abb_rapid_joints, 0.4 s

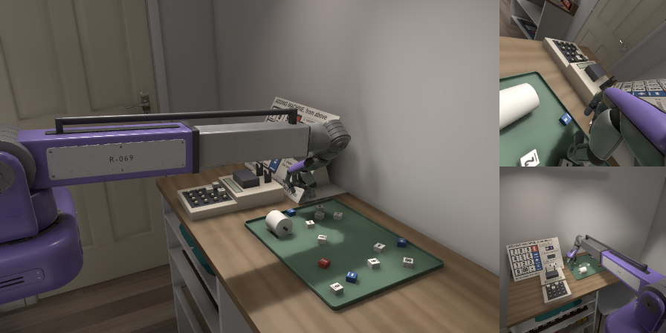R joints 1 85 259 35 -94 -108, 748 91 66, 3 -1 -100, -28 96 -2, 15, tips 17 24 104, 17 72 106, 6 36 87, -8 31 79, -18 32 71. Torso joints 695. Base. Camera 163 -818 558, 40 85 -34, 90 -44 -4
MoveAbsJ [0.9,84.9,259.3,34.9,-94.4,-107.6], vmax, fine, tool0;
g_MoveTo 15.0;
Set_thumb [17.5,23.9,104.0];
Set_index [17.2,71.5,105.6];
Set_middle [6.3,36.3,86.8];
Set_ring [-8.5,31.3,78.6];
Set_little [-18.5,32.5,70.9];
Set_torso [694.6];
Set_base [0.0,0.0,0.0];

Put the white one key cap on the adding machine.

MoveAbsJ [4.3,81.9,303.5,35.5,-94.4,-117.7], vmax, fine, tool0;
g_MoveTo 15.5;
Set_thumb [17.5,24.0,104.0];
Set_index [17.2,71.4,105.5];
Set_middle [6.2,36.4,86.9];
Set_ring [-8.6,31.2,78.2];
Set_little [-17.8,32.6,71.3];
Set_base [0.0,-0.1,0.0];
